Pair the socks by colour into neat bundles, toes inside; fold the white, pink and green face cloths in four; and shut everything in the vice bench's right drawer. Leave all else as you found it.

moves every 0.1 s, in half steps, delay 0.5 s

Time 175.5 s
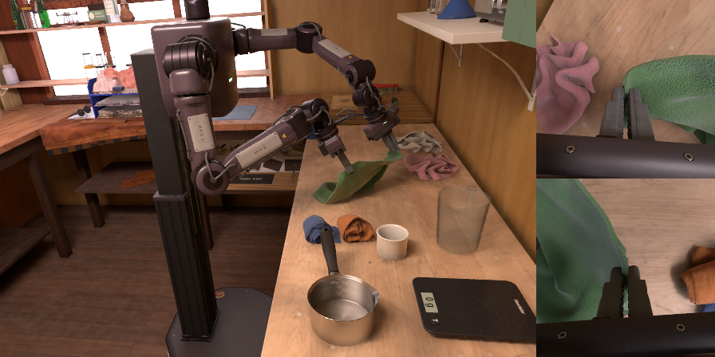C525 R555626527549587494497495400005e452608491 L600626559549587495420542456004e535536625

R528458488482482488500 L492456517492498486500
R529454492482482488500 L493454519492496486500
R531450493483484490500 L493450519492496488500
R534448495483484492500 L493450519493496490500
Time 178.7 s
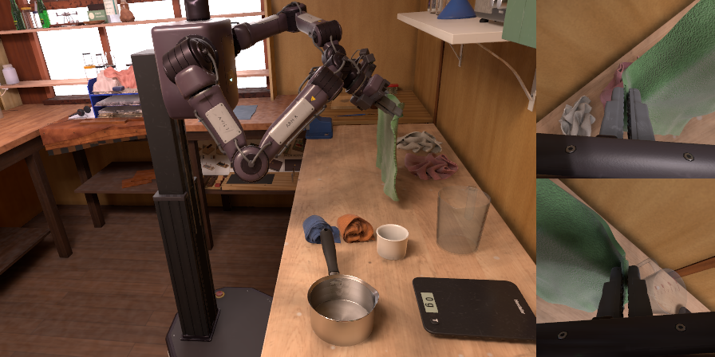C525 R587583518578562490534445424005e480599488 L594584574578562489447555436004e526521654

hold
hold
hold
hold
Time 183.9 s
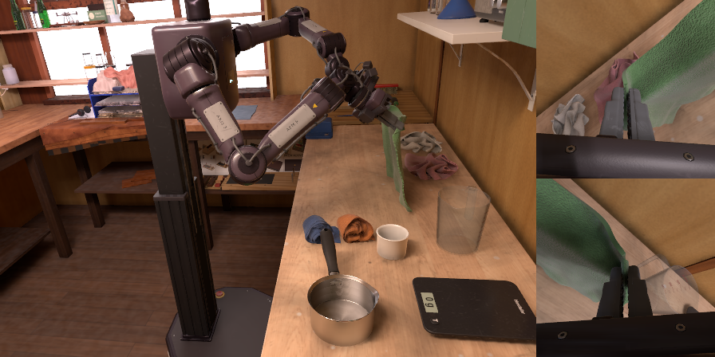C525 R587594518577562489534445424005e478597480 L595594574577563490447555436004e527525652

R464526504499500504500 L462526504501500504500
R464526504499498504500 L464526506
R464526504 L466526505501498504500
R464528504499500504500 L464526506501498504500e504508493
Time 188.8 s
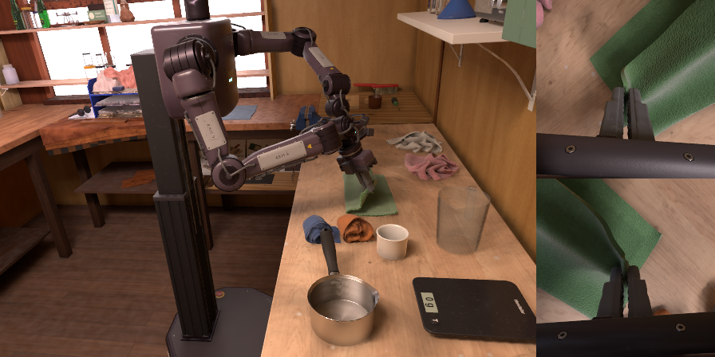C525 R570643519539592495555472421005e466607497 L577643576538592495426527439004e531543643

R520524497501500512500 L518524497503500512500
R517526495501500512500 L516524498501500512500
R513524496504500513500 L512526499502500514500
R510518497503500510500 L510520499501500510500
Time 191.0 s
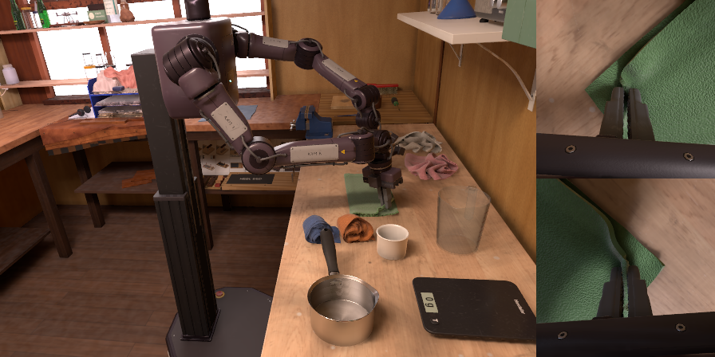C525 R581656518517598497559487421005e485599503 L589656573517599498422512439004e533551624

R502500493 L504498505
R502498493500500500510 L504498505500500500525
R502498493 L504500505
R502500493 L504500505
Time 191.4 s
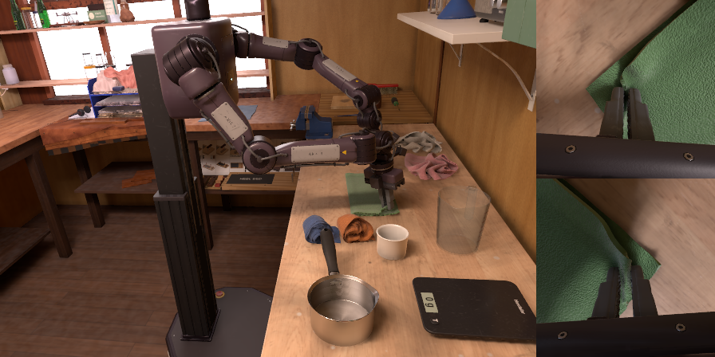C525 R582656516517598498559488420022e486599503 L590656575517598498422512439005e533551624

hold
R499496498500500500503 L499496502
R499486496 L499486504
R501472496500500500507 L504472507500500500505
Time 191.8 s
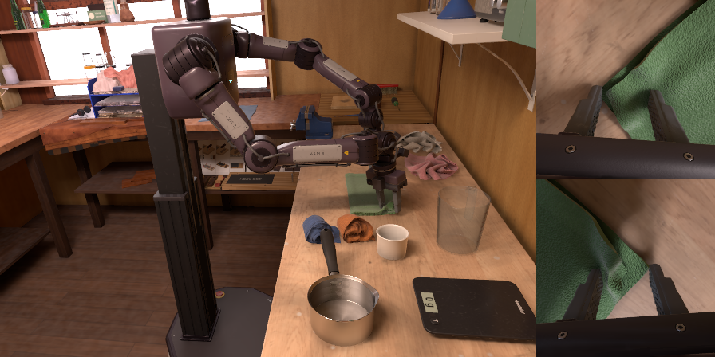C525 R583656514517599498559488420051e487598502 L592657576517599498422512439050e533551624

R503456495 L505456511
R505446495499500498507 L505444519500500500507
R500446500499504498500 L502442529499498498500e500462531
R494452508501508498505 L496444537497496497500
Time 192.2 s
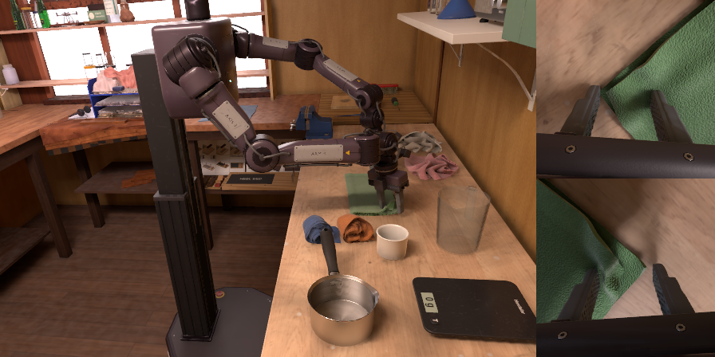C525 R584656513517599498559488420054e488597502 L593656577517599498422512439050e533551624

R490460517503512495500 L491450542497494497500
R489466522504516493504 L488456547496492495500
R487472527504520493500 L485462550498490492500
R485476529504522491503 L482468553497488490503
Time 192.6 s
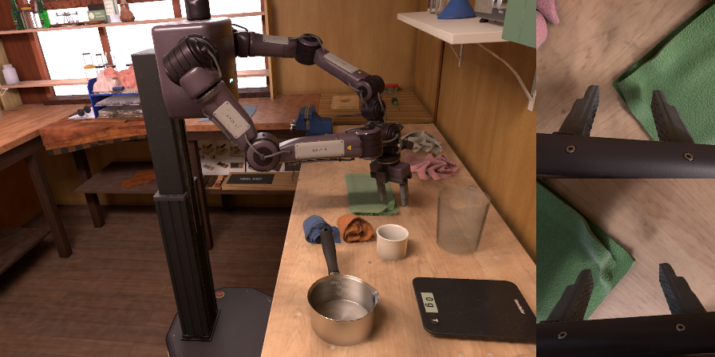C525 R585648512517598498559488420068e488597504 L594648579517599498422512439058e534546628

R482482532506524490500 L480472553495488491500
R482486534506524490500 L477478552495488491500
R485492529504520491500 L481484543498490492500
R487498520502514493500 L485490529498494494500
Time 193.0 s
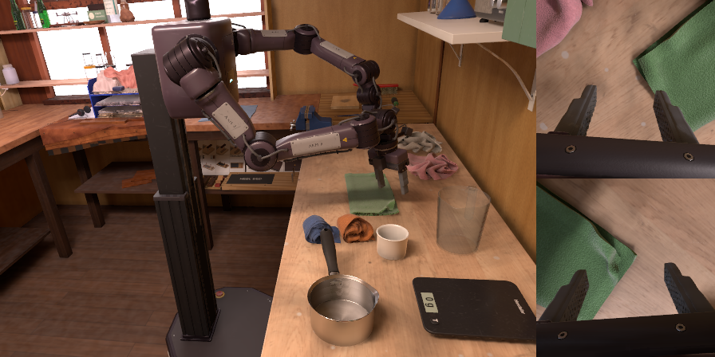C525 R584639515521598498551488415077e486599508 L593637588520598496425513435057e532539641

R492500508 L491494513
L497498503
hold
hold
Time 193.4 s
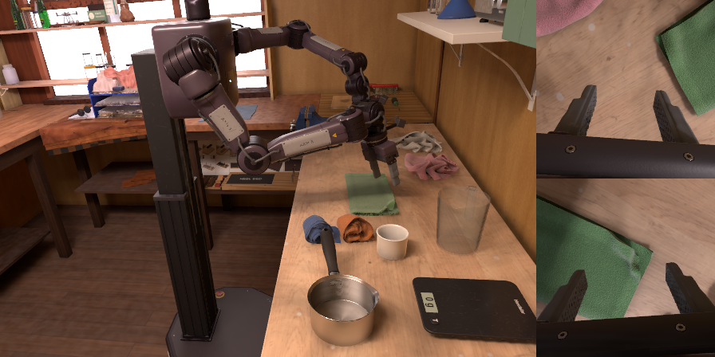C525 R581635522527596498534488407080e481602510 L589631600528596496432516428057e526536657

hold
hold
hold
hold
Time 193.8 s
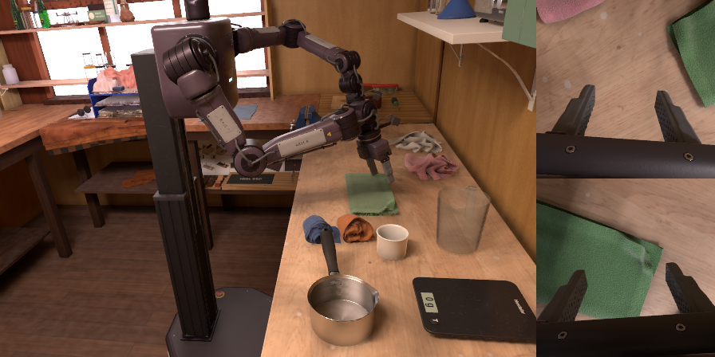C525 R579635525530595497528488405080e479603509 L588630604530595496435517426060e523536662

R497500497 L497496497
Le508494492
hold
L497498497
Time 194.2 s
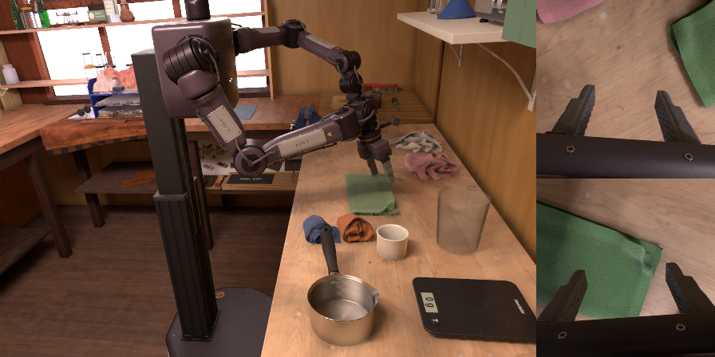C525 R580635525530595497528488405080e479603509 L587630604530595496435517426060e523536662

hold
B500501500
B500507500
B500518500
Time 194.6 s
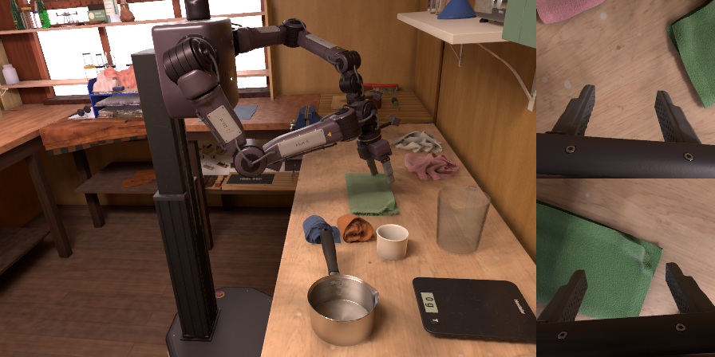C525 R579635525530595497528488405080e478603509 L588630604530595496435517426060e523535661

B501531500
B501541500
R499496513 B501548500
B501550500
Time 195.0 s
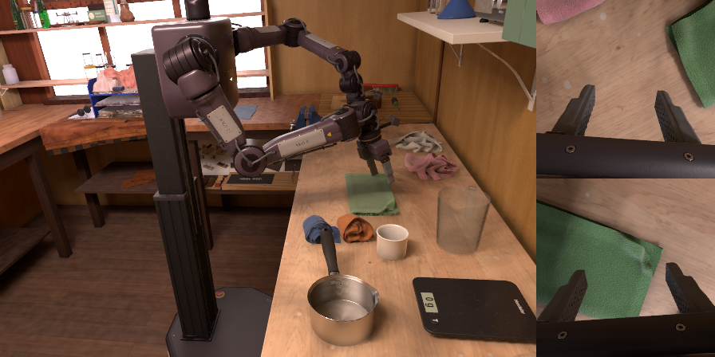C525 R579635525530595497528488405080e478603509 L588630604530595496435517426060e524535661

B502549500
B502543500
B501534500
B500522500
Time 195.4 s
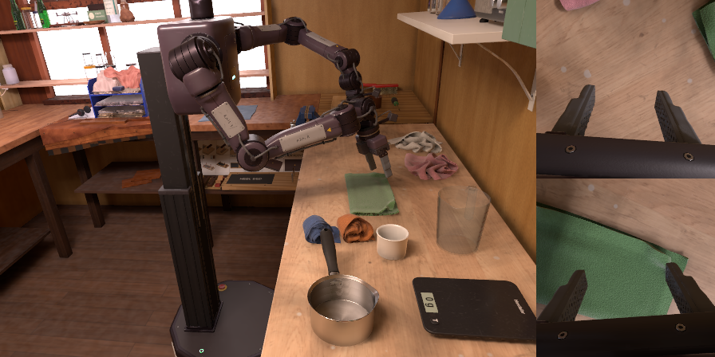C525 R582635543530595497528488405080e481603526 L590630621530595496435517426060e526535679

B500510500
hold
hold
hold
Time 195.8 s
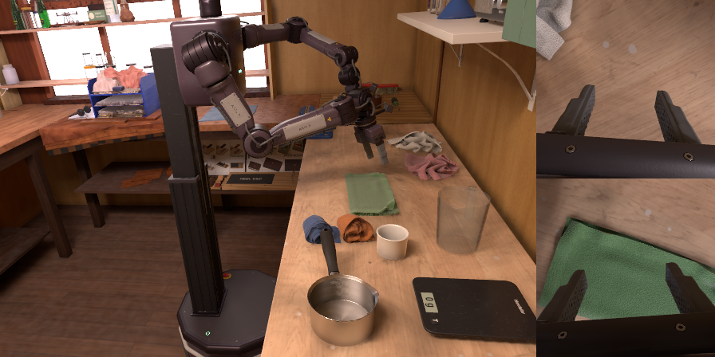C525 R586635563530595496528487405080e484603546 L594630641530595495435517426060e530535698

hold
hold
hold
hold
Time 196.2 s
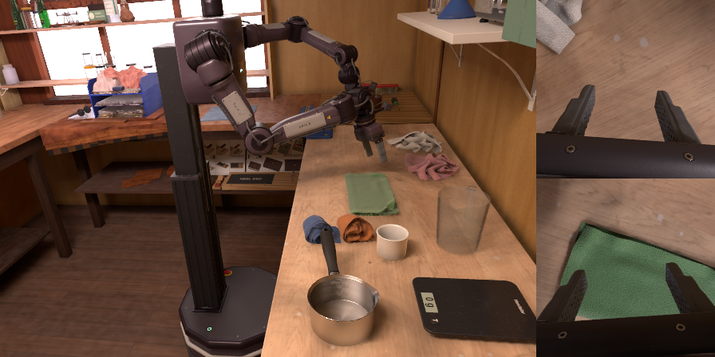C525 R586635564530595497528488405080e484603548 L594630643530595496434517426060e530535700

hold
hold
R493502491502504501500
R490506486503508503500
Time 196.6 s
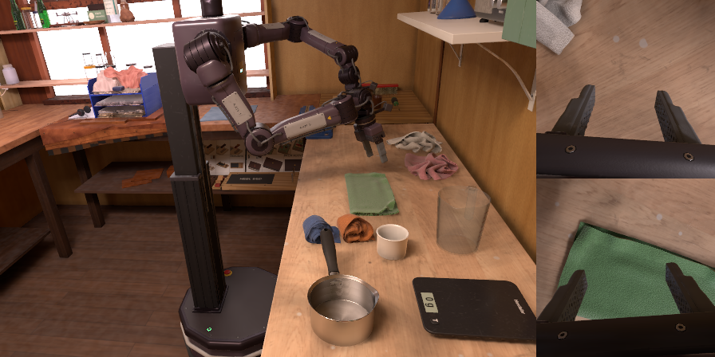C525 R586635564530595497528488405080e485603548 L594630643530595496435517426060e530535700

R483512478504514505500
R476520467506522507500
R473526464506524507500
R475528463507522509500
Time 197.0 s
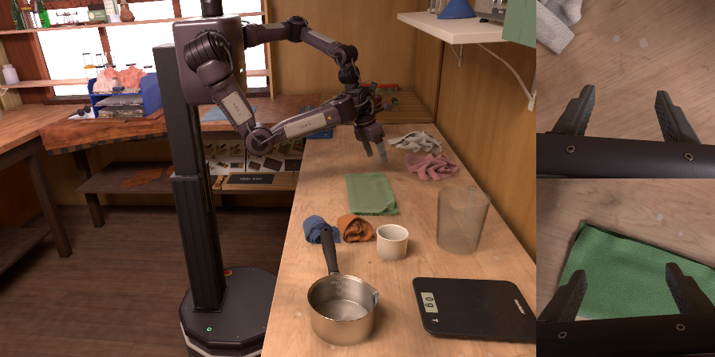C525 R585635564530596497527489404080e484603548 L594630643530595496435517426060e530535700

R478530467507522509500 L498498499
R481534470507522509500
R482536472505520509500
R483538476505518509500
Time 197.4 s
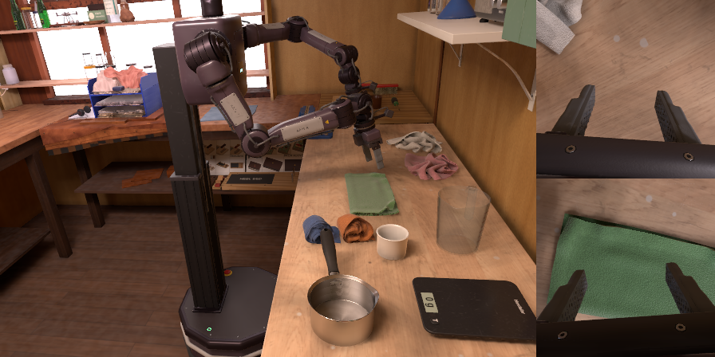C525 R581639558525597497514493401080e481605548 L594630643530595496435517426060e530535700

R484542480504516507500
R487542483502512508500
R490530488502508506500
R494516493501506504500
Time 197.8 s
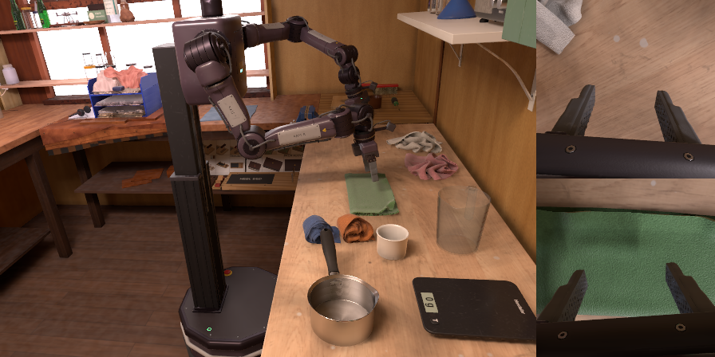C525 R578646552518598498499498400080e479606548 L594630643530595496435517426060e530535700

R495508497
hold
hold
hold
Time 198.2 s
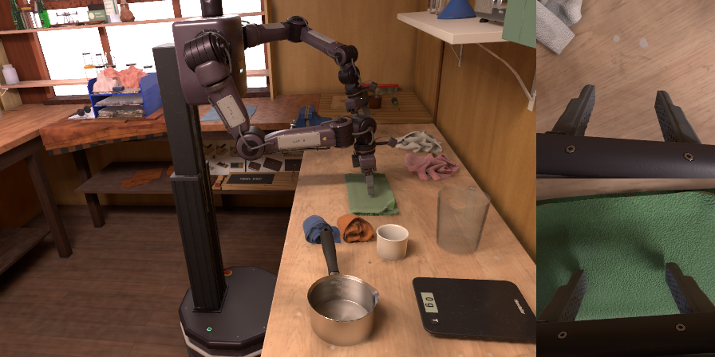C525 R575656548511599499488500401080e479606547 L594630643530595496435517426060e530535700

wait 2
R498500499
R498504499
R499508498
R500510500
R498510501
R498510499
